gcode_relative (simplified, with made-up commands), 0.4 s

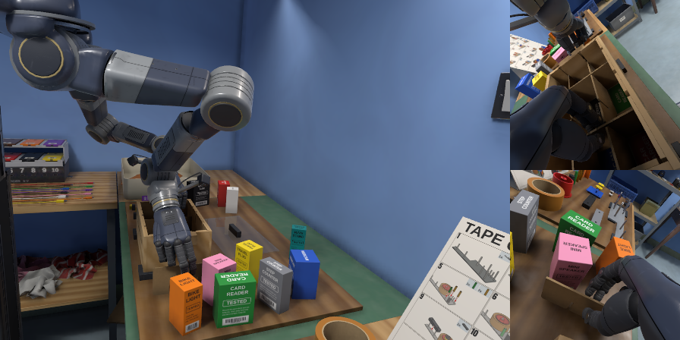R 322 -208 71, 20 -8 -98, -6 -100 7, 15, tips 15 32 124, 24 62 126, 7 62 126, -10 40 66, -21 39 59. L 313 61 79, -2 -12 -99, -6 99 -12, 0, tips 14 -40 124, 23 -53 126, 6 -54 125, -11 -43 56, -22 -42 51. Base. Camera 172 -905 462, 38 90 -22, 92 -38 8

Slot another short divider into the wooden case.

T1 G91 G1 X0.0 Y0.0 Z0.0 A0.0 B0.0 C0.0 S4.0
T1 M100 (thumb) 0.0 4.9 0.0
T1 M100 (index) 0.0 -6.1 0.0
T1 M100 (middle) 0.0 -6.1 0.0
T2 G91 G1 X-0.1 Y-0.1 Z-0.6
T2 M100 (thumb) -0.5 12.0 4.5
T2 M100 (index) 1.0 -5.1 3.1
T2 M100 (middle) 0.6 -4.5 3.0
